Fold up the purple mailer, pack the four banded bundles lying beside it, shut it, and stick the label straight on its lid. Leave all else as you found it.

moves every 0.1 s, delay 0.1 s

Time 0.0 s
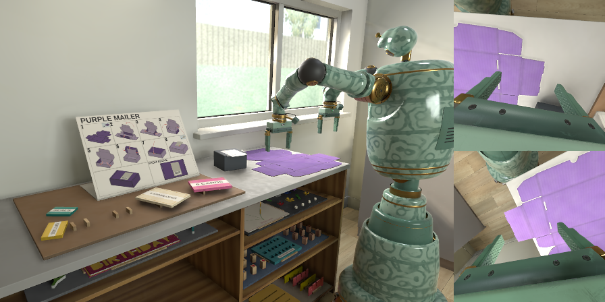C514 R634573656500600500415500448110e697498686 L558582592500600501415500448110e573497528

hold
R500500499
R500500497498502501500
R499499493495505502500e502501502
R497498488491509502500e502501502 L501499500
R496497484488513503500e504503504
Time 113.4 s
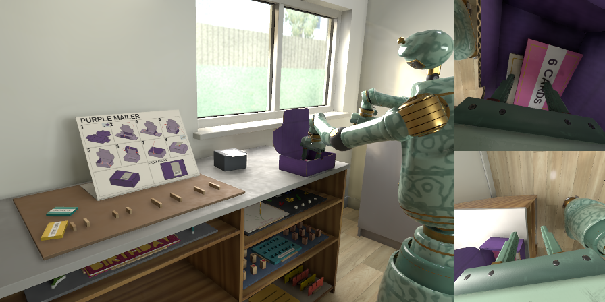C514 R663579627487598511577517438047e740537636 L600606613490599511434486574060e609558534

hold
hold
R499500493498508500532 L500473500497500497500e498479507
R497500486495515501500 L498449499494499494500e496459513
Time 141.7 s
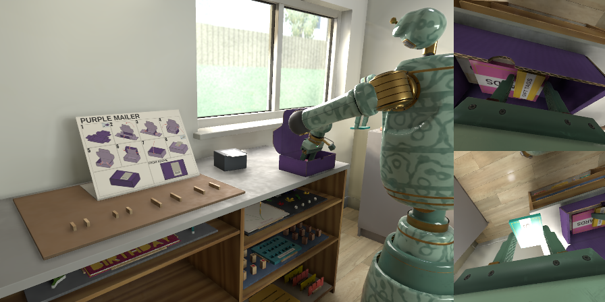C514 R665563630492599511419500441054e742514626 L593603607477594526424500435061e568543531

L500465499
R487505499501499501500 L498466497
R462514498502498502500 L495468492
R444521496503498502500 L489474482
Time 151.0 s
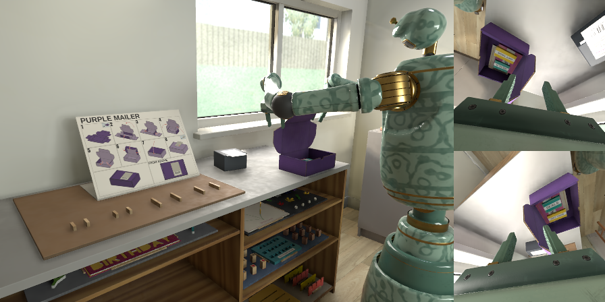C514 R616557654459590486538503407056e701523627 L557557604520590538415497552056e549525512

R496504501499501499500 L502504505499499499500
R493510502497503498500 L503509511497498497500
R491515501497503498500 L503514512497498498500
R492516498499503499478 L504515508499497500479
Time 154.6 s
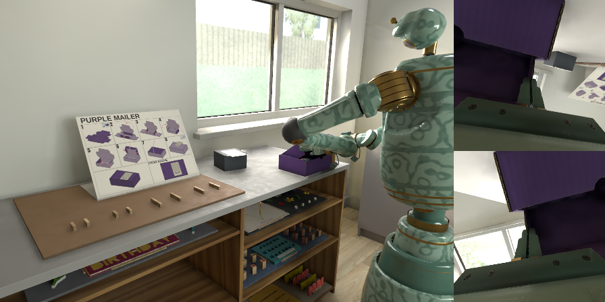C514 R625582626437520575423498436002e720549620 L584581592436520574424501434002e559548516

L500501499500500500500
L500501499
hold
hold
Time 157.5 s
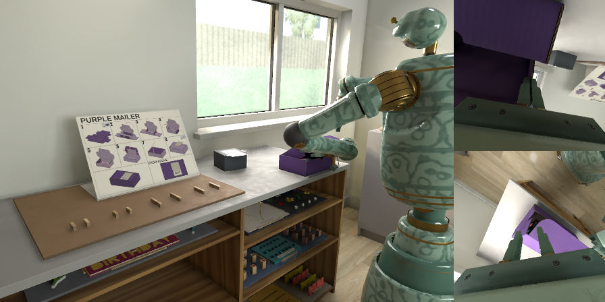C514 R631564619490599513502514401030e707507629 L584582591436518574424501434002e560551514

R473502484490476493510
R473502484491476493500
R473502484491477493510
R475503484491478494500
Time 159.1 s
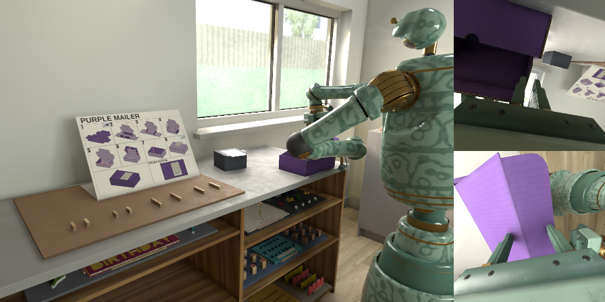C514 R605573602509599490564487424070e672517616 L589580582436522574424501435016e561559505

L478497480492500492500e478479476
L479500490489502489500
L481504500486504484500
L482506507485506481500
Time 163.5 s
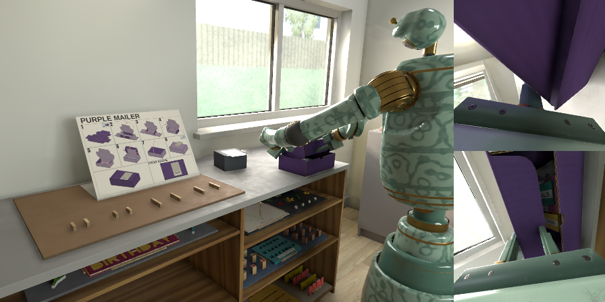C514 R602581605443549566531587462040e682532619 L574596626550553568438577485000e563551519

R502509498503500502500
R502509498497500497493
R502509498490500491500
R503508498486501487500
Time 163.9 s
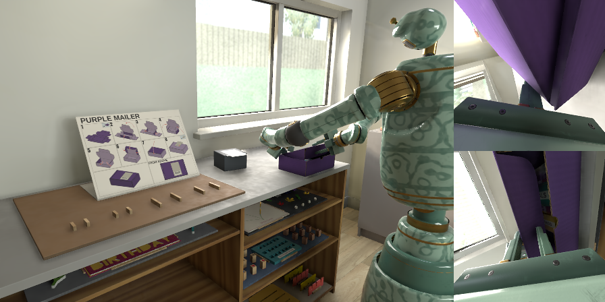C514 R603585604443548567530588463029e682537617 L574596626550553568438577485000e563551519

R501505499489501490500
hold
hold
hold
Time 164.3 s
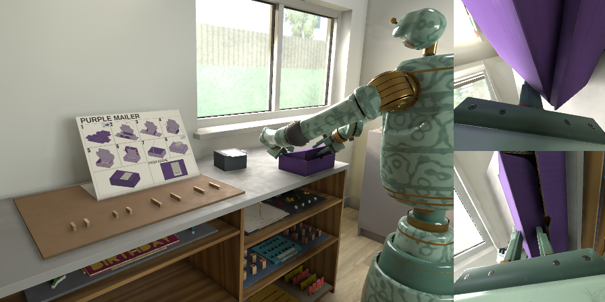C514 R604586603449561560539579453029e683534619 L574596626550553568438577485000e563551519

R501502501491500492500 L500500500
R502503499483500485506
R502503499479500482500e500480505 L499501501
R503503498479500482508
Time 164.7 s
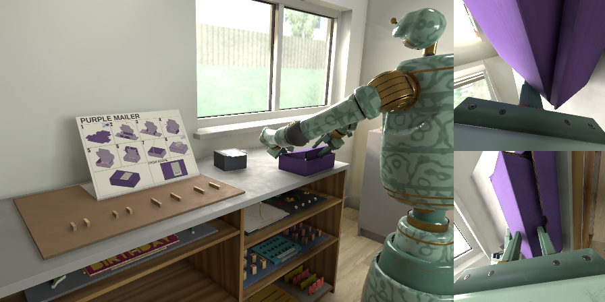C514 R605587602458576549549565442036e683531620 L574596626550553568438577485000e563551520

R503501497479500482500 L499500501
R504501495480500483506 L499500501
R504507494484500488500 L499499501
R504514495490500492503 L499499501
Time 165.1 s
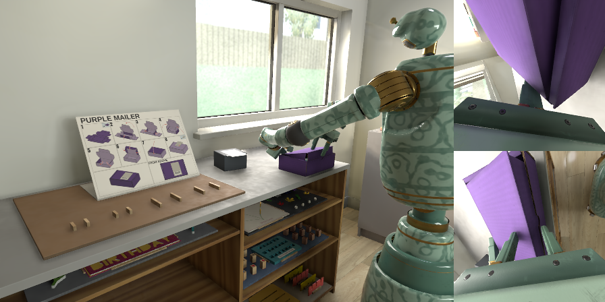C514 R606588601480595524561531427048e681525620 L574596627550553568438577485000e564551521

R503517496495500495500
R502515498497500497500 L500500501
R502511499498500499500 L499500501
R501508499498500499500 L499500501
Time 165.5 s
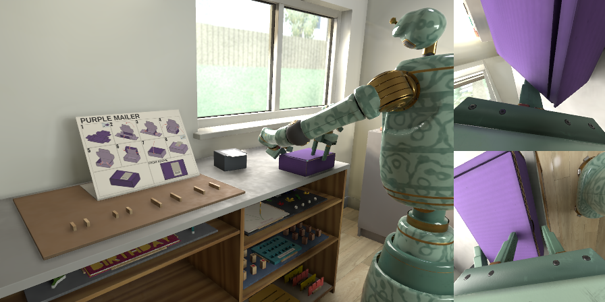C514 R607594600486598516563521425051e680528619 L573596627550553568438577485000e564550521

hold
hold
hold
hold
R501499499 L480488488500500501500
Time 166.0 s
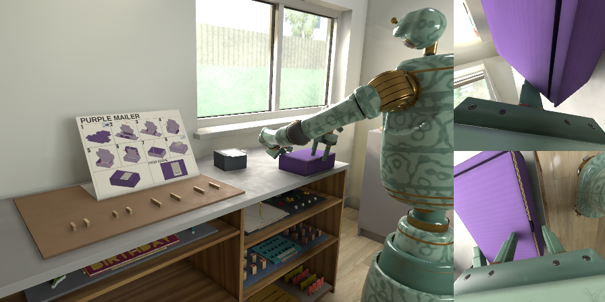C514 R607594600486598516563522425052e681529619 L573596627550553568438577485000e565550522

R501492499498500498500 L463478477501500503526
R501486501 L466478475503502509500e475486472
R501484502499500499463 L480484480505504516500
R501487506499500499500 L489489484506504522500
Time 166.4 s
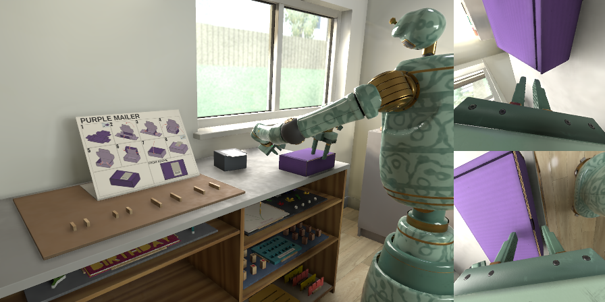C514 R607591600487598515563519425051e681527620 L562590620547555569433573487026e557547514

R501491509499500499500 L492492486507505524500
R501493511499500499500 L494492486507506525500
R501494512499500499500 L496492487507505525500
R501495513498500499500 L496492487507505526500
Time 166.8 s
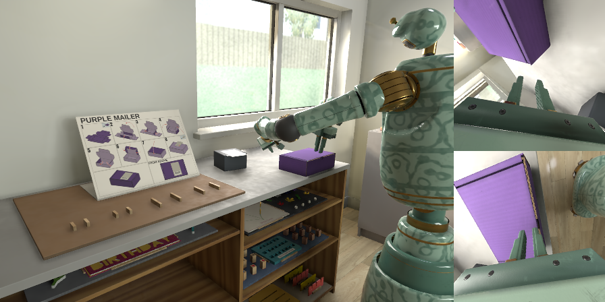C514 R607587604489599513564517425014e682524621 L558586614532562572412547499026e551543503

R501496513 L496493487507506526500
R501496513499500499500 L495493488507506525500
R501496512499500498500 L495492488507506525500
R501496512 L494492488508506526500
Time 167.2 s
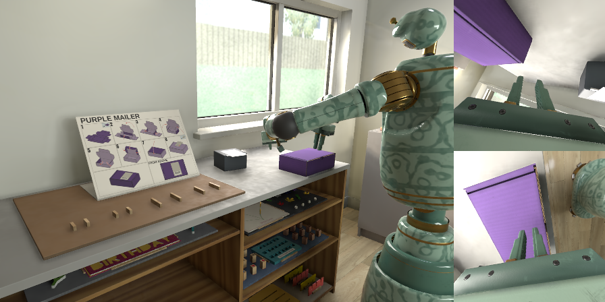C514 R607585609490599511564515425014e683523621 L556583608513563577401510509026e547540494

R501496513499500499500 L492493489508506526500
R501496513 L491493489507506526500
R501496513499501499500 L490493490507506526500
R501495512499500499500 L488495490507506526500
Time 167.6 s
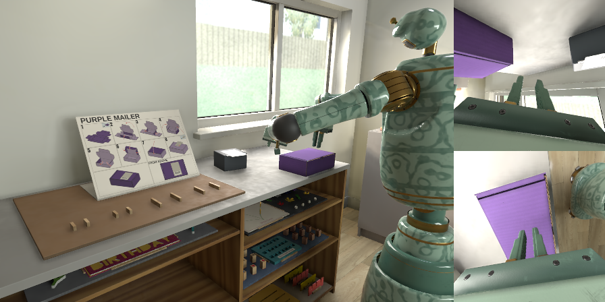C514 R608584615492599509564512424014e684523622 L552580604497556583406470517026e546541486

R501495512499500499500 L486496491507506525500
R501496513499500499500 L483498491506507526500
R501496513499500499500 L479499492506507526500
R501496513499500499500 L475501493506507526500
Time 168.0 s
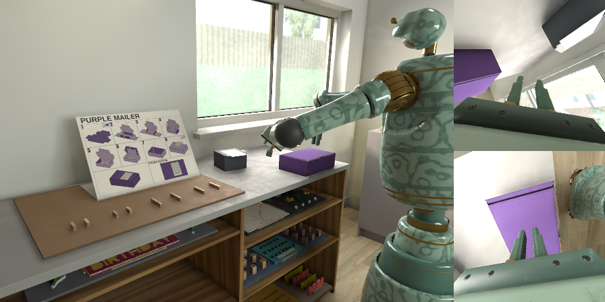C514 R608582620494600507564509424014e684522622 L546578600486544589426435520026e547543479

R501495512499500499500 L473502494506508525500
R501495512499500499500 L470504495505508526500
R501496513499500499500 L470504495505508526500
R501496513499500499500 L470505495505508525500
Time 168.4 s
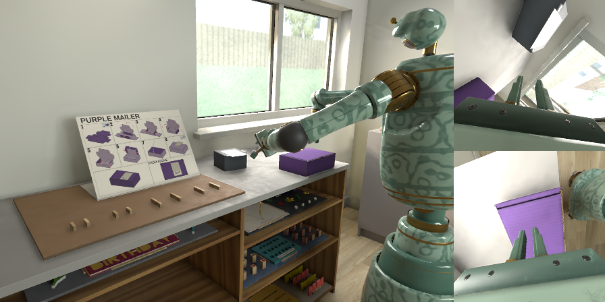C514 R608580626495600505564507424014e684521622 L534579597482530594459411521026e549546475

R501496512499500499500 L469505494503507523500
R500496512499500499500 L466509493498506517500
R501496512499500499500 L465510492495504510500
R501497508 L476506495496501504500
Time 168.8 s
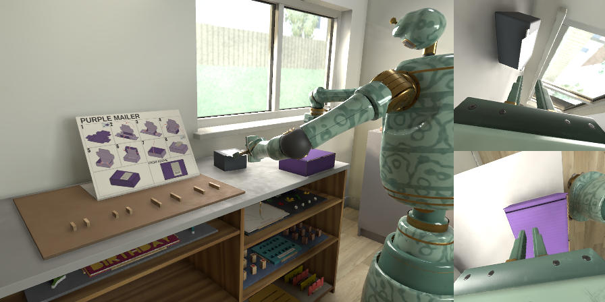C514 R609579632497600503565505424014e682520622 L521582595485522596492403521026e551550475

L490502497498500501500
hold
hold
hold
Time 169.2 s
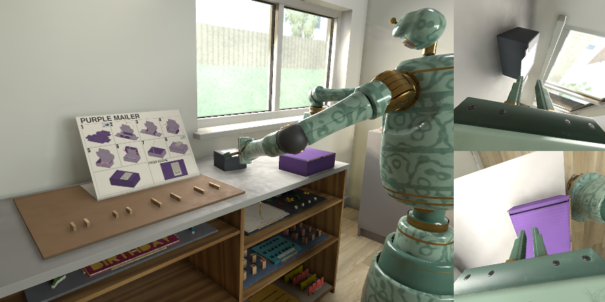C514 R609578634497600503565504424014e682520621 L514584593485525596496403525026e549547477

hold
hold
L501499500
hold
L501499500
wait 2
L500507506505500501500
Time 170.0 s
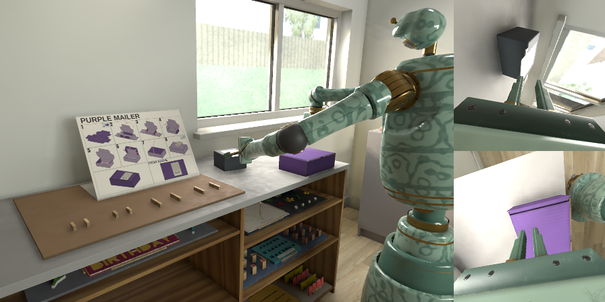C514 R609578634497600503565504424014e682520621 L514584593485525596496403525026e549547477

L500515510509500502500
L500518511509500501500
L499513512507500501500
L499506514506500501500
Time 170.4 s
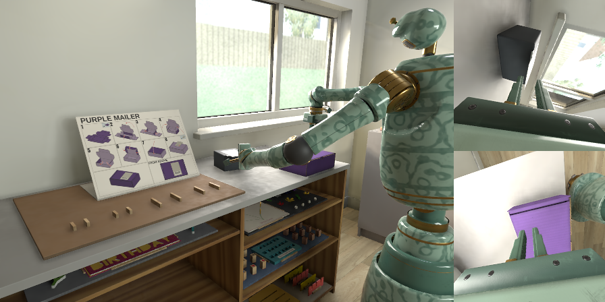C514 R609578634497600503565504424014e682520621 L514589598485515598498401514026e555557482

L499502514
L499500509502500500500
hold
hold
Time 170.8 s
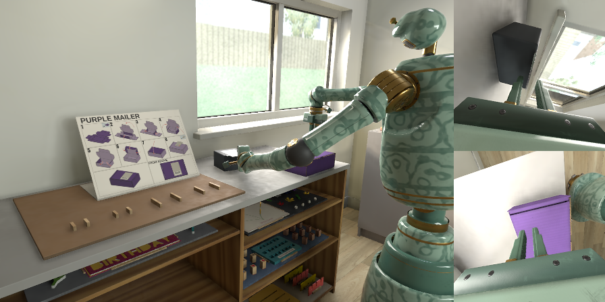C514 R609578634497600503565504424014e682520621 L513591602486510598498400510026e559561491

L500499499500499500474
hold
hold
L501500500
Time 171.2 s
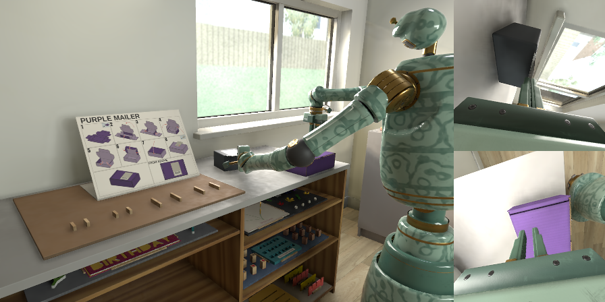C514 R609578634497600503565504424014e682520621 L513590602485509598498400509000e559561490

L501501500
hold
hold
L501485499
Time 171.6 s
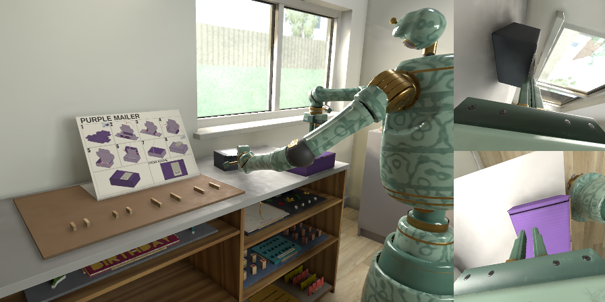C514 R609578634497600503565504424014e682520621 L513590602485509598497400509000e559562491

L504471497
L518469493499499501500
L536480491499497501500
L553490490500496500500
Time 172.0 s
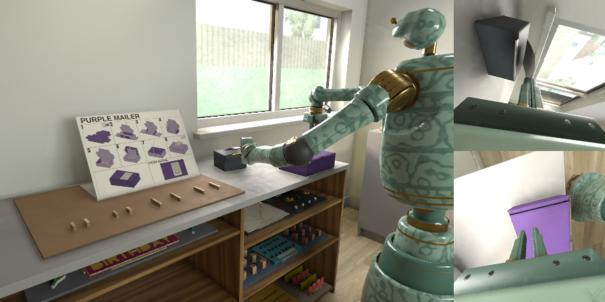C514 R609578634497600503565504424014e682520621 L518581600483510598498401510000e556558483

L563496489500495500500
L567498489501494500500
L568498488501494500500
L568499488501494500500e539530487
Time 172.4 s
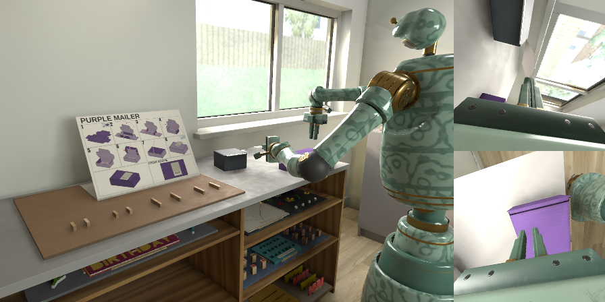C514 R609578634497600503565504424014e682520621 L545579595475511596497401510000e565567471

L567499488501494500500e543529491
L567499490501495500500e550529496
L566499495500495500500
L562501506500496500500
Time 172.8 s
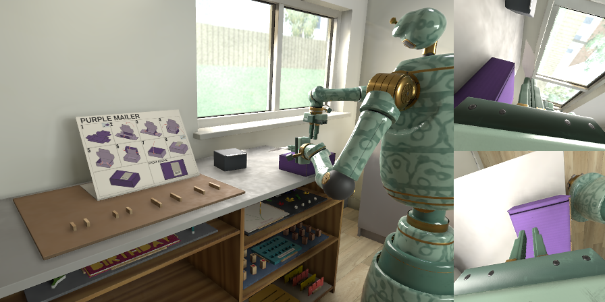C514 R609578634497600503565504424014e682520621 L574579591467511594496401510000e583580466

L558502519499497500500
L555504533
L552506541499500499500
L545509538498500499500
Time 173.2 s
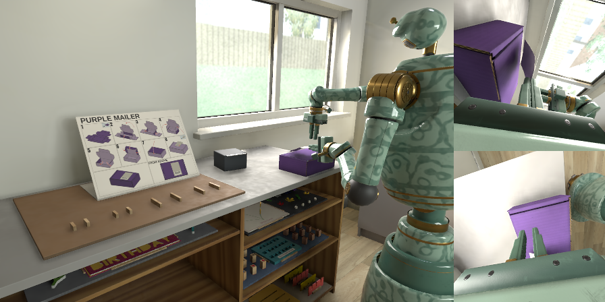C514 R609578634497600503565504424014e682520621 L598581601464512592496401511000e605589477

L536512530496501499500
L521518517495501498500
L507522505495501497500
L500516500496500498500
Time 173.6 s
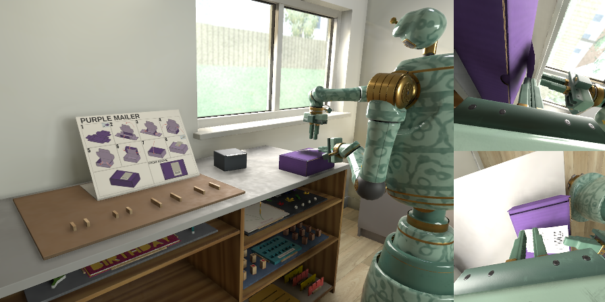C514 R609578634497600503565504424014e682520621 L611587611464518592493402517000e618589490

L499507499
hold
hold
hold
